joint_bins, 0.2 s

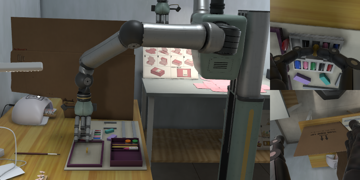R joints 10 135 43 139 -72 65 75, 279 -251 433, 0 0 -100, 0 100 0, 126, tips 0 -75 145, 23 74 147, 0 74 147, -23 74 147. L joints 96 17 -126 72 -61 13 -119, 617 178 20, 1 5 -100, 9 -99 -5, 5, tips 0 12 128, 23 -91 138, 0 -10 130, -23 -96 135. Torso joints 681. Base. Camera 385 1426 565, 1 -96 -27, -100 -2 3

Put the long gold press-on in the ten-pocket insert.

128 128 128 128 128 128 128 255 128 128 128 128 128 128 128 128 128 128 128 128 127 128 128 128 130 126 128 3 128 128 128 128 128 128 128 128 128 128 128 128 128 128 128 128
